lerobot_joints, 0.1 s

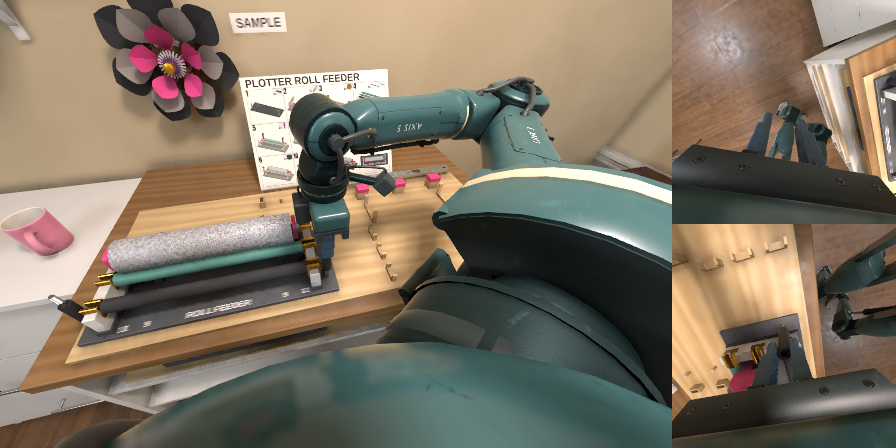R joints 93 70 -84 140 -83 95 12, 292 -238 969, 0 1 -100, -85 52 0, 17. L joints 106 79 -83 124 -74 107 68, 331 331 1051, 0 0 -100, 34 -94 0, 32. Torso joints 366. Base. Head -45 45. Camera 87 -57 1296, 50 -50 -71, -71 -71 0
{"right_j1.pos": 92.6, "right_j2.pos": 70.2, "right_j3.pos": -83.5, "right_j4.pos": 140.5, "right_j5.pos": -82.6, "right_j6.pos": 94.6, "right_j7.pos": 12.1, "right_grip.pos": 15, "left_j1.pos": 106.0, "left_j2.pos": 79.0, "left_j3.pos": -82.5, "left_j4.pos": 124.3, "left_j5.pos": -74.0, "left_j6.pos": 107.1, "left_j7.pos": 68.1, "left_grip.pos": 29, "t1.pos": 365.8, "forward.pos": 0.0, "left.pos": 0.0, "turn_left.pos": 0.0, "pan.pos": -45.0, "tilt.pos": 45.1}

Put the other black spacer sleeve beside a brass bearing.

{"right_j1.pos": 88.9, "right_j2.pos": 70.7, "right_j3.pos": -85.7, "right_j4.pos": 141.3, "right_j5.pos": -87.9, "right_j6.pos": 91.8, "right_j7.pos": 12.1, "right_grip.pos": 0, "left_j1.pos": 106.0, "left_j2.pos": 79.0, "left_j3.pos": -82.5, "left_j4.pos": 124.3, "left_j5.pos": -74.0, "left_j6.pos": 107.1, "left_j7.pos": 68.1, "left_grip.pos": 29, "t1.pos": 365.9, "forward.pos": 0.0, "left.pos": 0.0, "turn_left.pos": 0.0, "pan.pos": -44.9, "tilt.pos": 45.1}
